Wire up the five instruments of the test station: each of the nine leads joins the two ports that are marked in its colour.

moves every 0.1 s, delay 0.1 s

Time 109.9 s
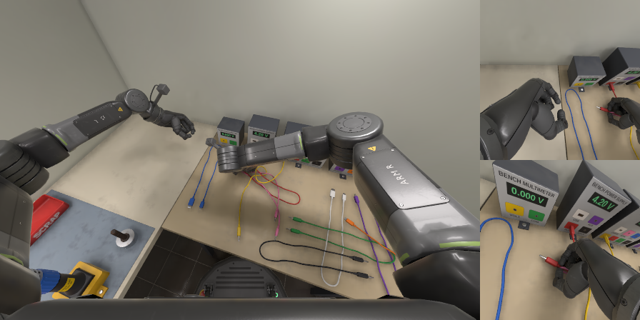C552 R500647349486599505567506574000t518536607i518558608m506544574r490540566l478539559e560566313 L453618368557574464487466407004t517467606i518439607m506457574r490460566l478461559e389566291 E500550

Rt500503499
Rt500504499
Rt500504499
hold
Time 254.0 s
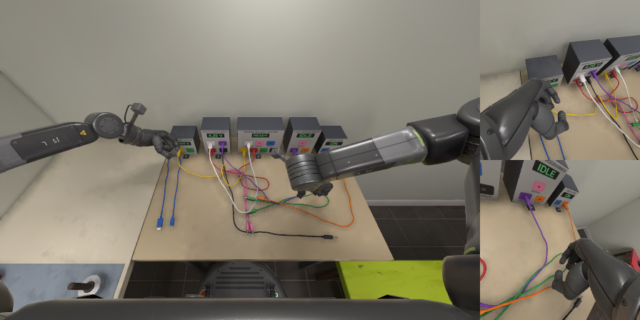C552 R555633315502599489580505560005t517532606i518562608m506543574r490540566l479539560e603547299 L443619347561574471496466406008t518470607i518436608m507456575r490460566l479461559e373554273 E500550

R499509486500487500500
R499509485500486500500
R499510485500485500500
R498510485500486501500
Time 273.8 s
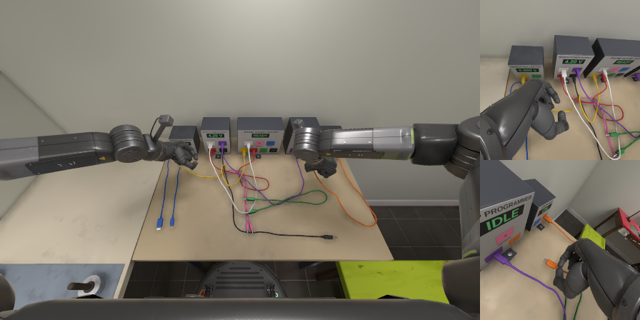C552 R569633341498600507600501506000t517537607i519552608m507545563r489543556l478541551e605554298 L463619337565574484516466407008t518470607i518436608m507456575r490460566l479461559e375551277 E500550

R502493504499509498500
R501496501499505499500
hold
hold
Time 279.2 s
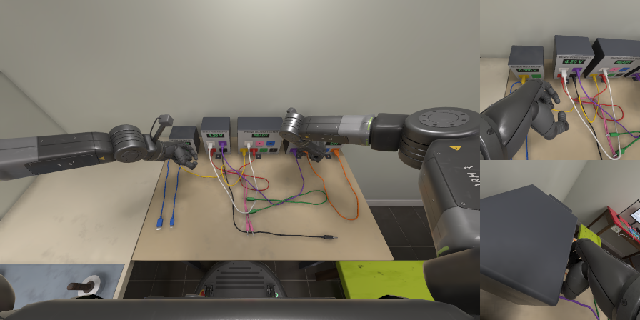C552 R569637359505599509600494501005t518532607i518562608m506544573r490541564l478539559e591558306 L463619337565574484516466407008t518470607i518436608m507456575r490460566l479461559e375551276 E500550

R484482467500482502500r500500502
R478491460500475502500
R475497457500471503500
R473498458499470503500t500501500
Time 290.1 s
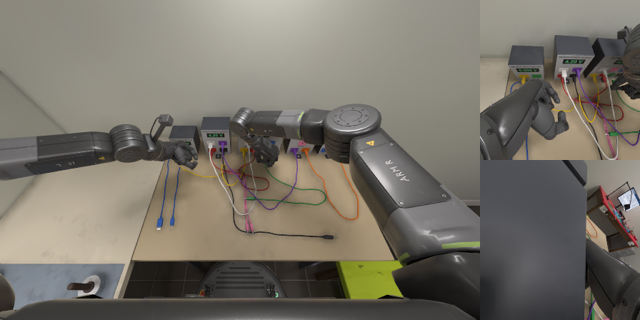C552 R525641353495599490599504485000t516538607i520552609m506545563r490543556l478542551e557562313 L463618337565574484516466407008t518470607i518436608m507456575r490460566l479461559e375551276 E500550

hold
hold
hold
R501498501
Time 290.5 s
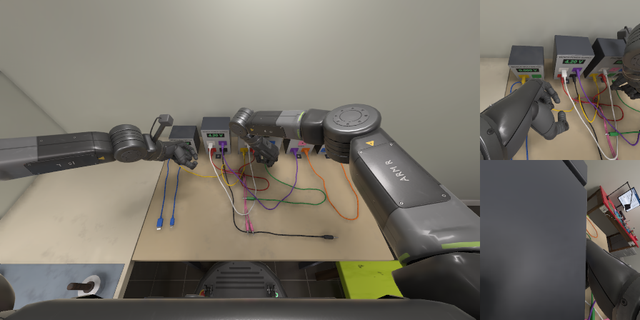C552 R525641353495599490599504485000t516538607i519552609m506545563r490543556l478542551e557562313 L463618337565574484516466407008t518470607i518436608m507456575r490460566l479461559e375551276 E500550

R501499502
R500499503
R500499503
R501499503
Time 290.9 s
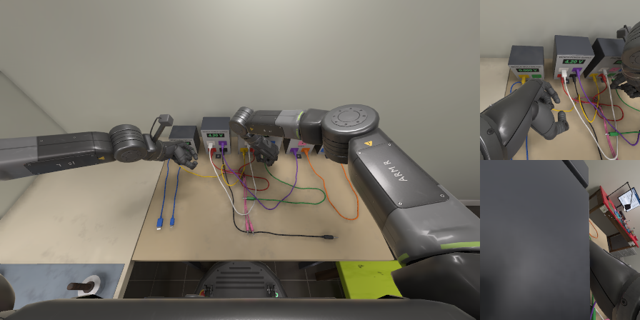C552 R525641354495599490599504485000t516538607i519552609m506545563r490543556l478542551e555563313 L463618337565574484516466407008t518470607i518436608m507456575r490460566l479461559e375551276 E500550

R501499503
R501499503
R501498503
R501497503
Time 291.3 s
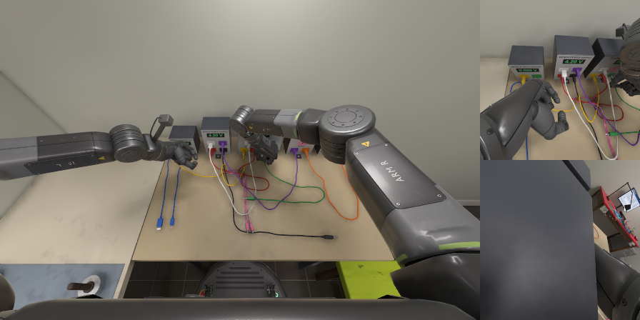C552 R525641356495599490599504485000t516538607i519552609m506545563r490543556l478542551e554563313 L463618337565574484516466407008t518470607i518436608m507456575r490460566l479461559e375551276 E500550

R501497503
Rt504514491i503488491
Rt504515490i503487490
Rt504516490i503486490
hold
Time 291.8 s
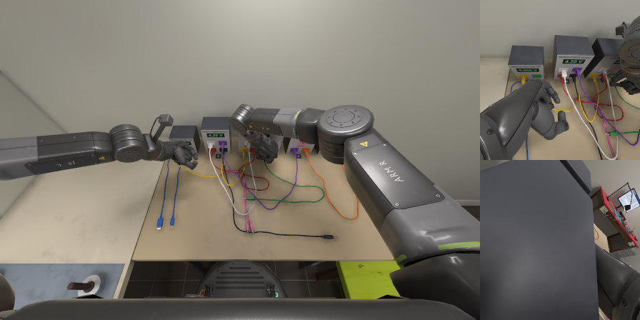C552 R525640357495599490599504485000t516538607i519552609m506545563r490543556l478542551e553563314 L463618337565574484516466407008t518470607i518436608m507456575r490460566l479461559e375551277 E500550

hold
R501497503502500500500
R500496505503500499500
R501496506504500499500
R501497506505500499500
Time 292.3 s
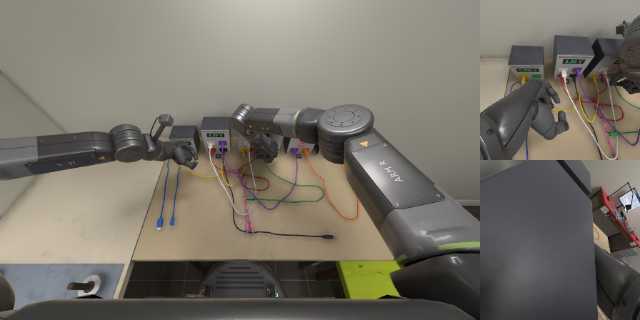C552 R525640358495600492599503485000t516538607i519552609m506545563r490543556l478542551e553562314 L463618337565574484516466407008t518470607i518436608m507456575r490460566l479461559e375551277 E500550

R502498508505500500500
R501498509505500500500
R501498510505500500500
R501498509504500499500
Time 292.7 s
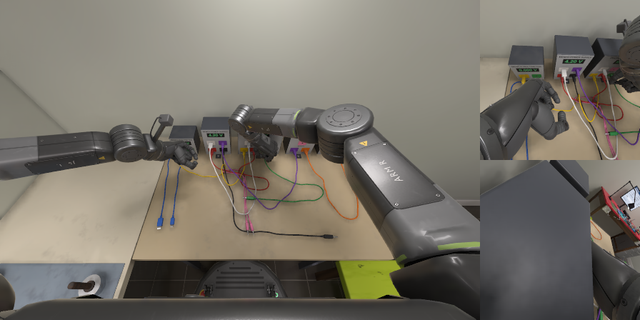C552 R525640360496600498599504486000t515539607i519552609m506545563r490543556l478542551e553562314 L463618337565574484516466407008t518470607i518436608m507456575r490460566l479461559e375551277 E500550

R502497511505500500500
R501498512505500500500
hold
R501499509
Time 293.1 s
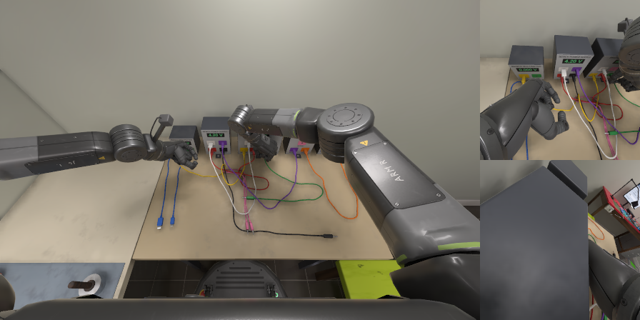C552 R525640362496600503599504486000t512540607i519553609m506545563r490543556l478542551e553562315 L463618338565574484516466407008t518470607i518436608m507456575r490460566l479461559e375551278 E500550

R502499505
R502499501
R501499500
hold
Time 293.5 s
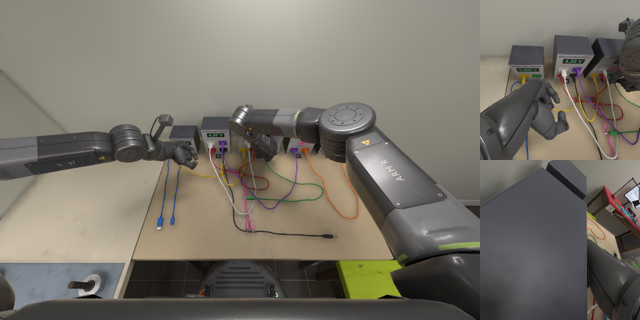C552 R525640361497600504599504486000t512540607i519553609m506545563r490543556l478542551e554561314 L463618337565574484516466407008t518470607i518436608m507456575r490460566l479461559e375551277 E500550

R501499501
hold
R501499501 L501499499500499500500
R501499499t506509494i502490492m500500502r500499502l500499501 L499499499500497500500
R501499497t506499499i500502497m500499507r500499503l501499503 L498499498500495501500
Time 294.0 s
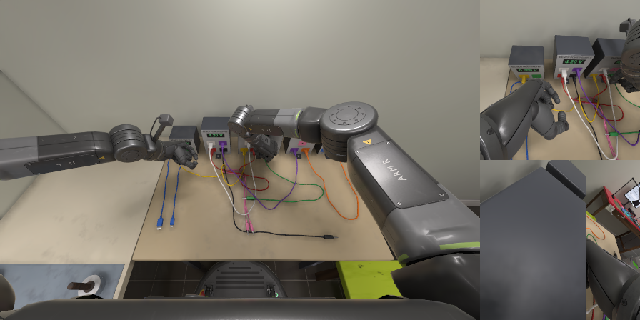C552 R525640361497600504599504486000t512540607i519553609m506545563r490543556l478542551e555561314 L463618337565574485517466407008t518470607i518436608m507456575r490460566l479461559e375551277 E500550

R501499497t505492500i499510498m500499507r500498508l501498507 L496499496501490503500
R501498498t504490501i498511499r500498507l501499504 L495498494501486504500
R501494496m500500502 L495497493501483504500
R501489493500499500500t500497500m500500502r500500502l500500502 L495498493501482504500
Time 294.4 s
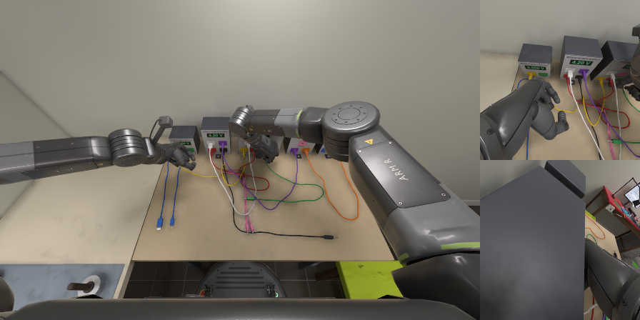C552 R525640360497600504599504486004t517533607i518561607m506544570r490541563l479540557e555561314 L461619336564576494530467410008t518470607i518436608m507456575r490460566l479461559e374552275 E500550

R502481488500498500500m500500502r500500502 L495498493501482505500
R502476480501496500500m500500502 L495498494501482505500
R501481467502491500500i500499500m500500502l500500501 L495498494500482505500
R499490457502485500500m500500502 L495498494499482504500
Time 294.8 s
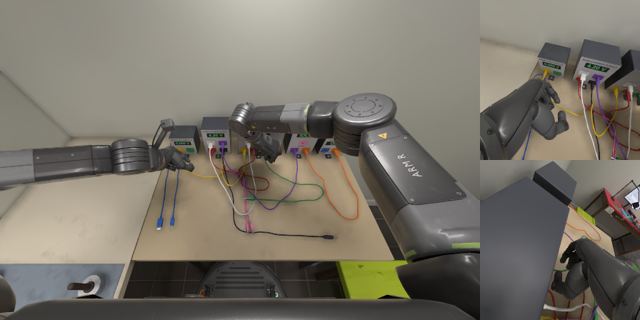C552 R525633355497600505599504489009t518530607i518564607m506543572r490540566l478540558e561556314 L458618335559580511554471421008t518470607i518436608m507456575r490460566l479461559e375554276 E500550

R499496452502482500500 L495498494499482504500
R499499450502482501500 L495498494499482505500
R499503450502482501500l501499501 L495498494499482505500e513499517
R499506451502481501500 L495498494499482505500e515498518
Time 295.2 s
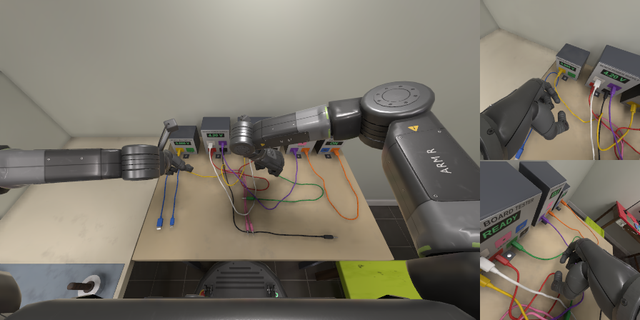C552 R524631337495600508599504513008t518530607i518564608m506543574r490540566l478540559e570550313 L455618333549584525575474439008t518470607i518436608m507456575r490460566l479461559e378555281 E500550

R499509452502481501500 L495498495498482504500e515499517
R499512453502483501500 L495499495497482504500e516500517
R499513457501485501500 L495498495497482504500
R500512463501486501500 L496498495497482504500
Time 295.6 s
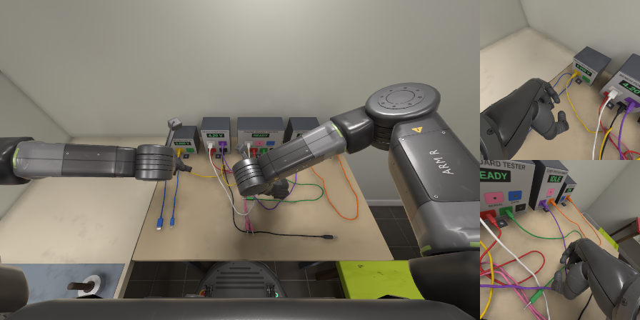C552 R523635314490599510591505541008t518530607i518564608m506543574r490540566l479539560e571553313 L451618331534588534591479465008t518470607i518436608m507456575r490460566l479461559e386554290 E500550

R500508475501490501500 L496498495497482504500
R500504484500494501500 L496498495497482504500
R501502492 L495498495497482503500e514496512
R501500497 L495498496496482503500e514490512
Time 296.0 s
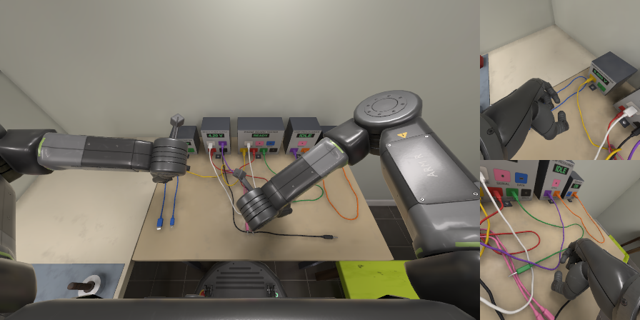C552 R523639305488599509585506553008t518530607i518564608m506543574r490540566l479539560e570555313 L448618330520591537598483491008t518470607i518436608m507456575r490460566l479461559e392555296 E500550

L496498497496484502500e513487510
L496499497497486502500e511488508
L497499497498490501500e507489505
L499499497499494501500
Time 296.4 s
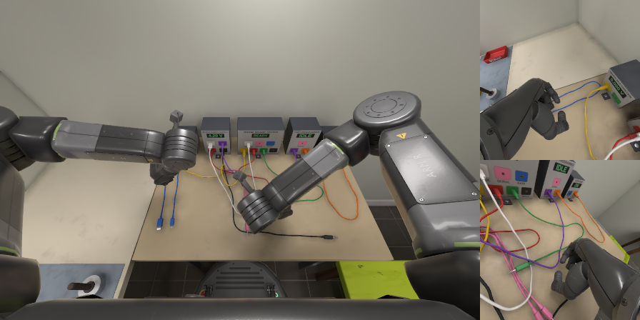C552 R523639305488599509585506553008t518530607i518564608m506543574r490540566l479539560e570555313 L446618329510593537598485511008t518470607i518436608m507456575r490460566l479461559e395551298 E500550

L500498498499497500500e504495502
hold
L500498499500500500500
hold
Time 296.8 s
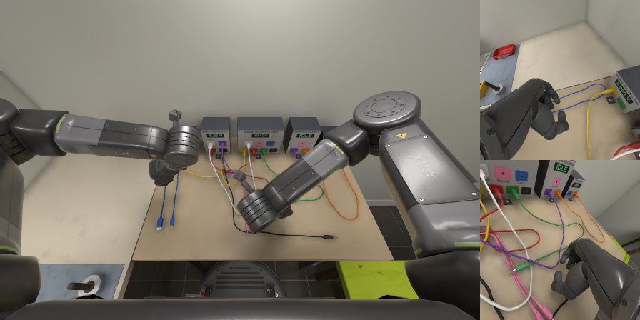C552 R523639305488599509585506553008t518530607i518564608m506543574r490540566l479539560e570555313 L445617328507593536597486517008t518470607i518436608m507456575r490460566l479461559e397548299 E500550

R500500500t500503500i500498500
R498502502501499500500t501505498i501496498r500500499l500500499
R495505505501498500500t500502500i500498500r500500499l500501500
R493510508500498500500t500504498i501496498m500500499l500501499
R492514509500498500500t501509496i502491496m500500497r500500497l500500498
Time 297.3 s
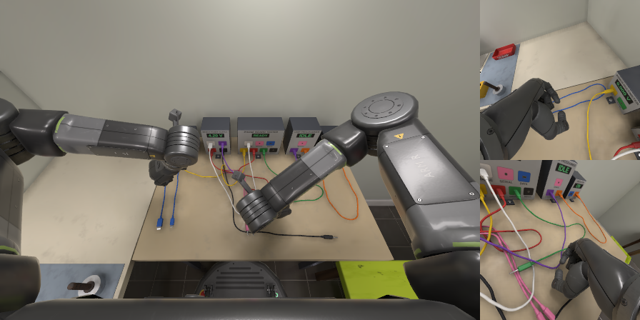C552 R522641307488599509584505554003t518533606i518561607m506543574r490540566l479539559e568557313 L445617328507593536597486517008t518470607i518436608m507456575r490460566l479461559e396548299 E500550

R495515507t500499500i500499500m500500501r500500501l500499500
R498513503500499500500i499504503l500500501e500513499
R500509500t499494503r500500502e504515498 L501499499
R501505499e505514497
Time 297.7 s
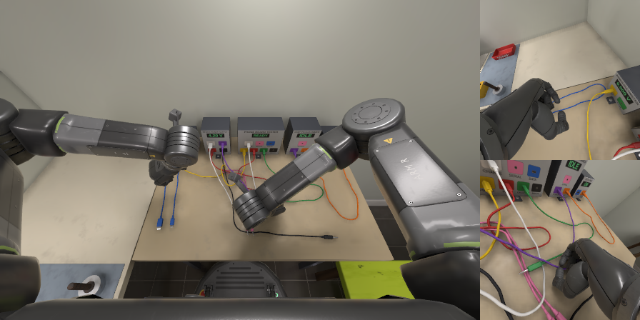C552 R520646309488599509583505556001t518535605i519559607m506543574r490540566l478539559e567560313 L445617328507593536597486517008t518470607i518436608m507456575r490460566l479461559e397548299 E500550

R501502499
hold
hold
hold
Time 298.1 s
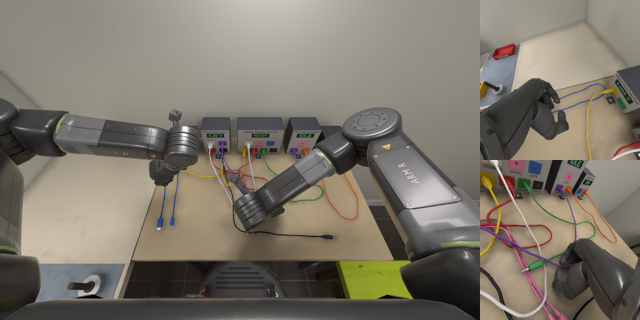C552 R520648309488599509583505556004t517533606i518561608m506543574r490540566l478539559e568564313 L445617328507593536597486517008t518470607i518436608m507456575r490460566l479461559e397548299 E500550

Rt500503500i500498500
Rt500505500i500496500
Ri500496501
Ri500496501
Ri500496501
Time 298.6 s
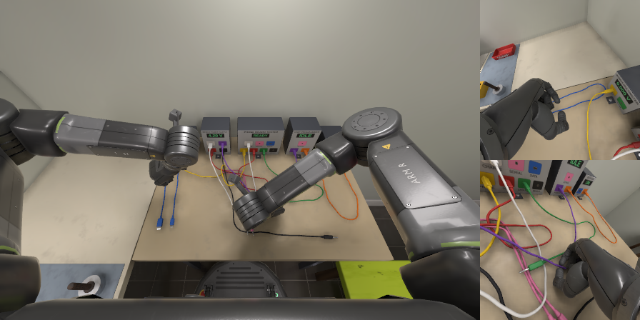C552 R520648309488599509583505556000t518537607i518557608m506543574r490540566l478539559e568564313 L445617328507593536597486517008t518470607i518436608m507456575r490460566l479461559e397548299 E500550

Rt500501500i501495500
Rt500502500i501495500
Rt500504500i501495499
Ri501495499
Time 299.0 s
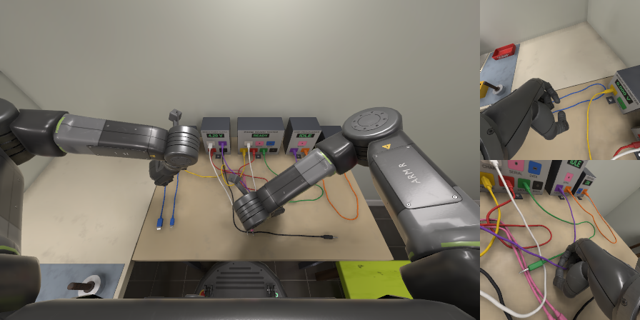C552 R520648309488599509583505556000t518538607i519553609m506543574r490540566l478539559e568563313 L445617328507593536597486517008t518470607i518436608m507456575r490460566l479461559e397548299 E500550

Rt500502499i500498499
Rt500505496i500494496m500500498r500500498l501500499
Rt501509494i502491494m500500497r500500497l501500497
Rt501511494i502490494m500500497r500500497
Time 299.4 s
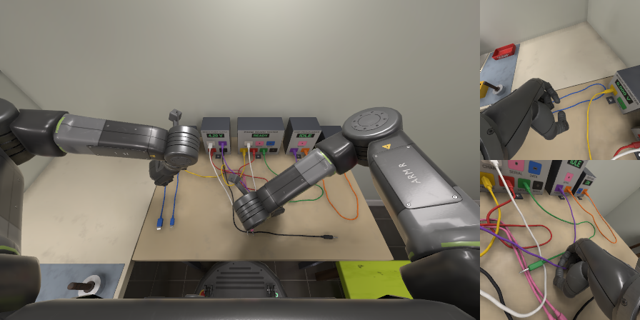C552 R520648309488599509583505556000t518538606i519552608m506543572r490540564l479539557e568563312 L445617328507593536597486517008t518470607i518436608m507456575r490460566l479461559e397548299 E500550

Rm500500497r500500497l501500497
Rm500500497r500500497
Rm500500497r500500497l500500498
Rm500500497r500500497l500500498
R502498500m500500497l500500498
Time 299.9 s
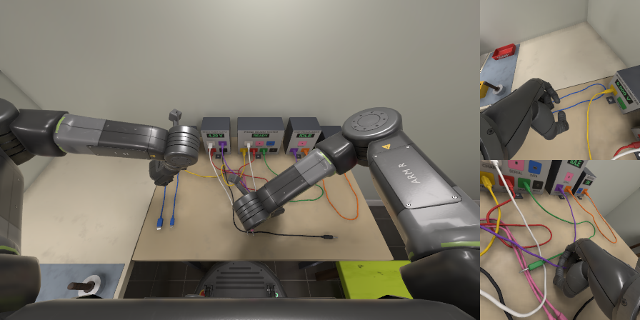C552 R520648309488599509583505556000t518539606i520552608m506543568r490540561l479539555e568564313 L445617328507593536597486517008t518470607i518436608m507456575r490460566l479461559e397548299 E500550

R504496500m500500497r500501497l500501498
R507495501m500500497l500501498
R510494502t500507496i501493496
R513495503t500504498i500495498m500501498r499501499l500501499
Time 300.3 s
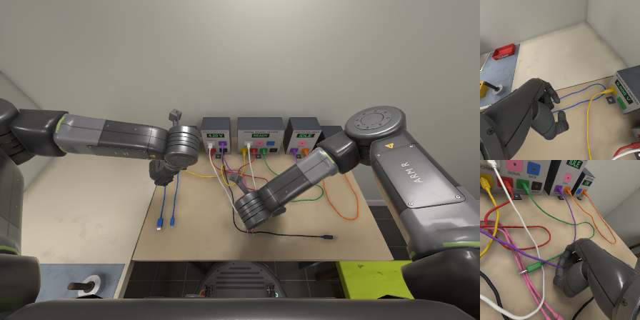C552 R521647310488599509583505556000t518539606i520552608m506543565r490541557l479540552e571562312 L445617328507593536597486517008t518470607i518436608m507456575r490460566l479461559e397548299 E500550

R515497503
R515498503r500502499
R514498503
R511499502t500506497i501495497
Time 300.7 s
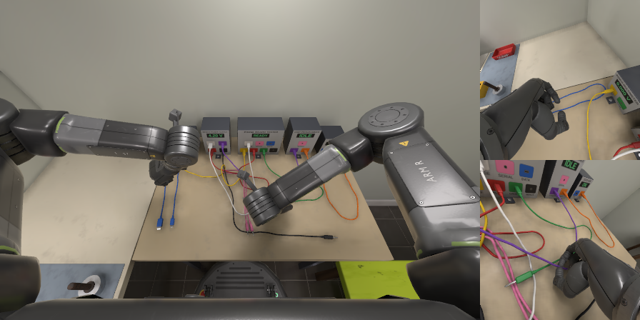C552 R527645312488599509583505556000t518538607i519552608m506544563r490542556l478541551e577559311 L445617328507593536597486517008t518470607i518436608m507456575r490460566l479461559e397548299 E500550

R508500500t500507497i501494497
R506500498t500508496i501493496
Rt500509495m500501500
R503500497i502492495
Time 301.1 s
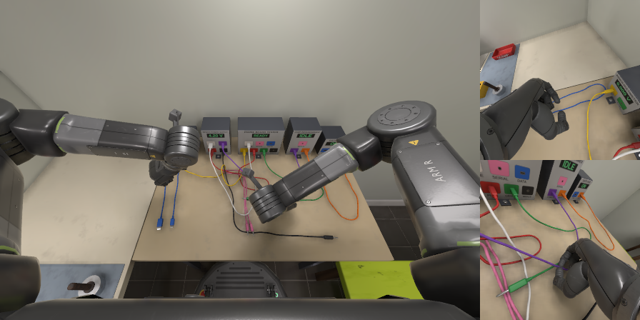C552 R529645312488599509583505556000t518538607i519552608m506544563r490543556l478541551e579559310 L446617328507593536597486517008t518470607i518436608m507456575r490460566l479461559e397548299 E500550

Rt501511494i502491494
Rt501510495 Lt500497500i500502500
R502502497t500506497i501496497m500500502r499499502l500500501 L501499499t501495498i501504498m500500499
R502503497t499498499i499505499m500499504r500498506l500499503 L500499499t500498500i500502500m499500500e500494500
Rt499493500i498511500m500499509l500499505 Lt500496498i501504498m500500499r500500499e500494500
Rt499492501i498512501m500499505r500499507l500499504 L502499499t501491496i502509496m500500497r500500497l501499498
